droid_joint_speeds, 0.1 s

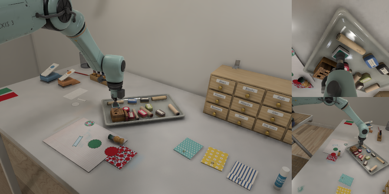R joints -20 78 4 59 -5 43 102, 934 131 21, 0 0 -100, 98 21 0, 0. Camera 334 -448 521, 72 50 -48, 59 -81 4

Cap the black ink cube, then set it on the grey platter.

[0.00, 0.00, 0.00, 0.00, 0.00, 0.00, 0.00, 1.00]
